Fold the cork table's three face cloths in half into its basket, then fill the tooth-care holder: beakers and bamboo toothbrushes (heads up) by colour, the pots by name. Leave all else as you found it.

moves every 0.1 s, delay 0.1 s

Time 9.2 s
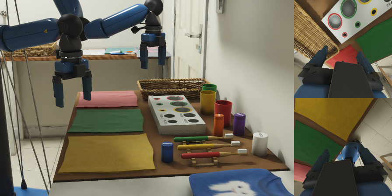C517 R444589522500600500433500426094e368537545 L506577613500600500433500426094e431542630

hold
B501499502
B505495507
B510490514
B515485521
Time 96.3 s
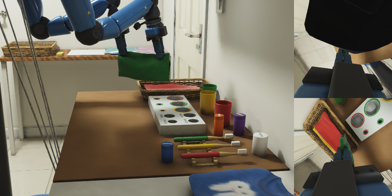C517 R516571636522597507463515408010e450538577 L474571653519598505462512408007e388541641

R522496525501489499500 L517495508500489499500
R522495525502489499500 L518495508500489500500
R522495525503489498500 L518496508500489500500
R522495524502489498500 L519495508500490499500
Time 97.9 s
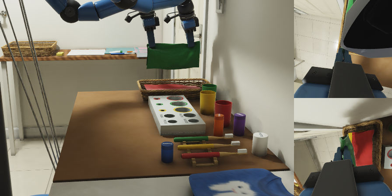C517 R550564671519594529512527404009e479508600 L505564665515598515512514402007e419524646

hold
hold
R500500500
R500504500e500504500 L499505500e499505500
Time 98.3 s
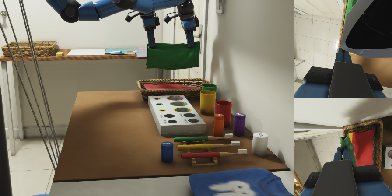C517 R550564671519594529511528405009e479509600 L505564665515598516512514402007e419524646

R500512500e500513500 L499513500e500514500
R500520500e500520500 L500520500e500520500
R500524500e500521500 L500524500e500522500
R500524500e500520500 L500524500e499521500
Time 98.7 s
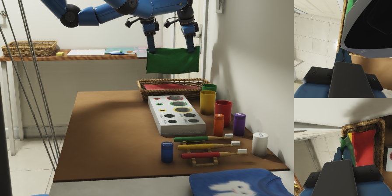C517 R550571671519594529511528405009e479513600 L505570665515598516512514402007e419529646

R500522500e500520500 L500522500e499520500
R500518500e500520500 L500518499e500520500
R500511500e500519500 L499511499e501518500
hold
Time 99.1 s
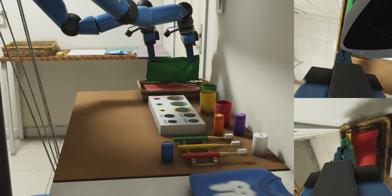C517 R550580671519594529511528405009e479522600 L505580665515598515512514402007e419538646

hold
hold
hold
hold
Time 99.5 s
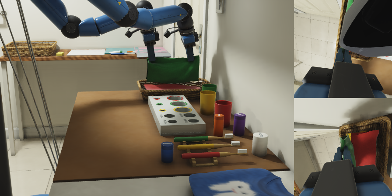C517 R550580671519594530511528405009e479525600 L505580665515598516512514402007e419541646

hold
hold
hold
hold
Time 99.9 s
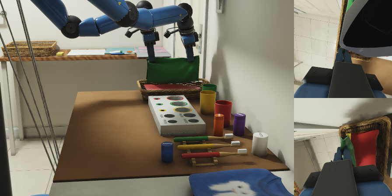C517 R550580671519594529511528405009e479525600 L505580665515598516512514402007e419541646

hold
R499501500500500499500 L499501501500499500500
R499503500501500499500 L499503502501499500500
R499506501502500499500 L499506502
R500508501503500499500 L499508501501500500500
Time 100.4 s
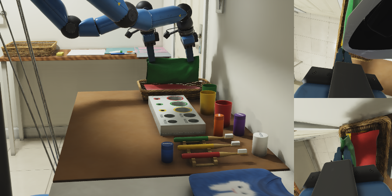C517 R550581671519593530512528405009e479526600 L505581666515597516512514402007e419541646

R500511498 L500510498502500500500
R500511495502500501500 L500511495
R501510493 L500510493501500500500
R501509491501500501500 L501509492502500500500
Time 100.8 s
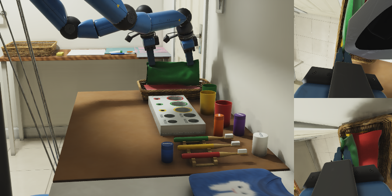C517 R550585670519592533512531406009e478528598 L505585665515597518512516402007e418542645

R501508490501500501500 L501509490
R501507490501500501500 L501508489501500500500
R501507489501500501500 L501507489502500500500
R501507489 L501507489
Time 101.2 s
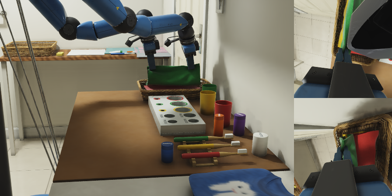C517 R550589666518592535512533406009e478530595 L506589661515597520512518402007e418542642

R501507489501500501500 L501507489502500501500
R502507489 L501507489
R501508489 L501507489502500500500
R501508490501499501500 L501507489502500500500
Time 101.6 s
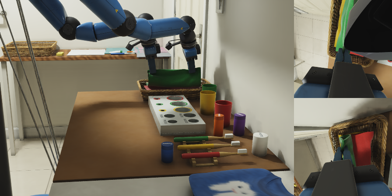C517 R551592661517592536511534407009e478533591 L506592656514596523512521403007e418542640

R501507490 L500508490502500500500
R501507489 L501507490502500500500
R501508490 L501508490502500500500
R501509490500500501500 L501508490502500500500
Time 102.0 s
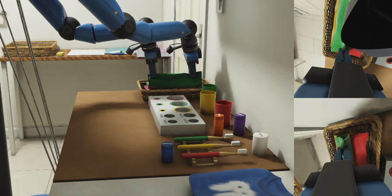C517 R551596657515592537512535407009e477535589 L507596652514596526512524404007e418542637

R501509490 L501508490502500500500
R501508490500500501500 L501508490502500500500
R501508491 L501508490502500501500
R501509491500500501500 L501509490502500500500
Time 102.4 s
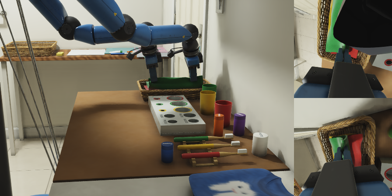C517 R552600652514592537512535407009e478536586 L507600647514595529512527405007e419541635

R501509490 L501509491501500500500
R501509491 L500509491
R501508492 L501508492
R501507493 L500507493
